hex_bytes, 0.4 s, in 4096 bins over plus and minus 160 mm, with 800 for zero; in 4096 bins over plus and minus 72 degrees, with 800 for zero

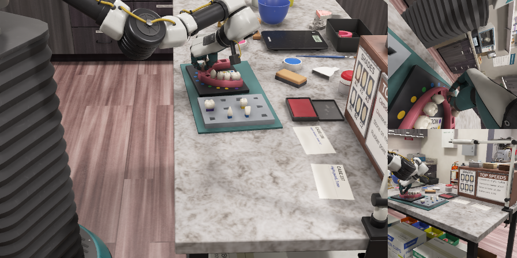R 33 650 1361, -2 87 50, -100 -5 6, 0, tips 13 36 124, 16 57 125, 7 45 62, -10 43 56, -22 42 51. Base. Camera 706, 1 54 84, 100 -1 0

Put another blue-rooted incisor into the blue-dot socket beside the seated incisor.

7F08017D07F87FE7EEFFF7CB76E8477E288A84D800800800800800800800800800800800800
